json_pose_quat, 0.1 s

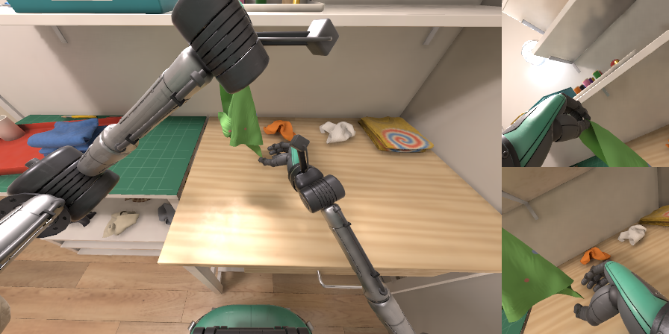R 538 -49 116, 53 71 -47, 81 -59 1, 37, tips 15 21 124, 21 73 125, 4 73 125, -12 73 122, -28 76 110. L 553 36 363, 70 10 -71, -70 -9 -71, 0, tips 15 -55 122, 21 -65 125, 4 -59 124, -13 -58 122, -27 -60 110. Base. Head 0 36. Camera 169 0 457, 68 0 -73, 0 -100 0
{"right": {"position": [0.538, -0.049, 0.116], "rotation": [0.230, -0.763, -0.390, -0.462], "gripper": 0.037, "thumb": [0.015, 0.021, 0.124], "index": [0.021, 0.073, 0.125], "middle": [0.004, 0.073, 0.125], "ring": [-0.012, 0.073, 0.122], "little": [-0.028, 0.076, 0.110]}, "left": {"position": [0.553, 0.036, 0.363], "rotation": [0.289, -0.696, 0.608, -0.251], "gripper": 0.000, "thumb": [0.015, -0.055, 0.122], "index": [0.021, -0.065, 0.125], "middle": [0.004, -0.059, 0.124], "ring": [-0.013, -0.058, 0.122], "little": [-0.027, -0.060, 0.110]}, "base": [0.000, 0.000, 0.000], "head": [0.001, 0.628]}

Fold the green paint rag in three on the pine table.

{"right": {"position": [0.549, -0.034, 0.107], "middle": [0.004, 0.074, 0.125], "ring": [-0.013, 0.073, 0.122], "little": [-0.028, 0.075, 0.110]}, "left": {"thumb": [0.019, -0.075, 0.110], "index": [0.020, -0.050, 0.120], "middle": [0.004, -0.053, 0.122], "ring": [-0.013, -0.059, 0.122]}}
